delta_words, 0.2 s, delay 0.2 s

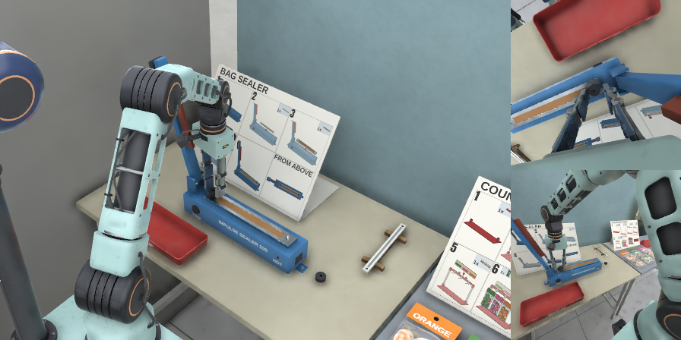R -92 1042 1248, -1 100 -1, -66 0 75, 34. Base. Camera 1143, 1 62 78, 100 -1 0

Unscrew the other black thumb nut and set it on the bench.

R down 1 near 1 cw 21 close 16
